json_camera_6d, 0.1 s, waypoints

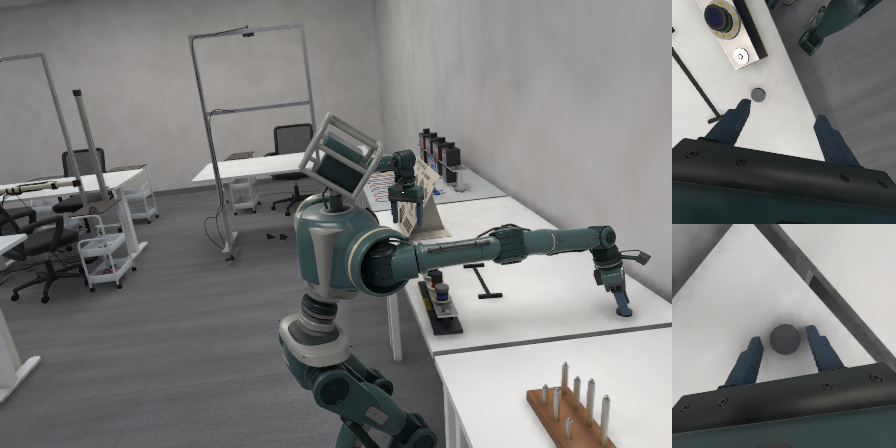R 795 223 1328, 41 90 14, -46 34 -82, 55. L 241 -11 1624, 10 94 32, -80 -11 59, 80. Base. Camera 747, -11 -94 -32
{"right": {"position": [0.795, 0.223, 1.328], "rotation": [0.787, -0.267, -0.556, -0.463, 0.339, -0.819], "gripper": 0.055}, "left": {"position": [0.241, -0.011, 1.624], "rotation": [-0.589, 0.318, -0.743, -0.801, -0.112, 0.587], "gripper": 0.080}, "base": [0.000, 0.000, 0.000]}

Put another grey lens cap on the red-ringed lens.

{"right": {"position": [0.796, 0.231, 1.331], "rotation": [0.781, -0.258, -0.568, -0.475, 0.343, -0.810], "gripper": 0.055}, "left": {"position": [0.241, -0.011, 1.624], "rotation": [-0.595, 0.318, -0.738, -0.797, -0.117, 0.592], "gripper": 0.080}, "base": [0.000, 0.000, 0.000]}
